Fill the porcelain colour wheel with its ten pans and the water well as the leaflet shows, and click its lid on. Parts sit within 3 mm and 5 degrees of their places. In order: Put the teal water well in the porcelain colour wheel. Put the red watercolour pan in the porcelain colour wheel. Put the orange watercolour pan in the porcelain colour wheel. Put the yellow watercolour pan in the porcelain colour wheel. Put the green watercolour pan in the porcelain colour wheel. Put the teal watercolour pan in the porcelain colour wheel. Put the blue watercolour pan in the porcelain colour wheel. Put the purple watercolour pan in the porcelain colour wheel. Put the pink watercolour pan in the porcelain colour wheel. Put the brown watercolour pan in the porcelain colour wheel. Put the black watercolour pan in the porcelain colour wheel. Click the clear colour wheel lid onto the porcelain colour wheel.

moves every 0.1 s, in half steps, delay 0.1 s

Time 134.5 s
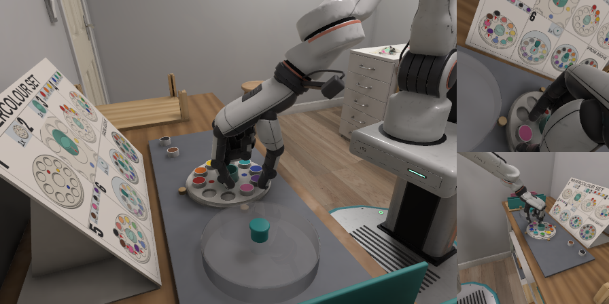C526 R506572374500600500400500504025t521534677i521598678m510564594r486558584l469558576e607459438

R448460555500514500500m499500507r500500503l501498504
R433478572500518500500m499502505r500500503
R424496579500520500500i500499500m500500503r500500503l501499503
R424500577500522500500m500500502r500500503l500500502
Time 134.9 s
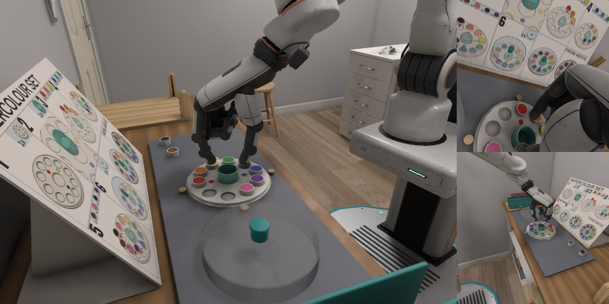C526 R495564384500600500401500514025t521534677i521600678m509562603r486557590l470555582e606459440

R422498579502522502500r500500503
R424498579502522502500l500501502
R424500581502522502500
R424504581502522502500
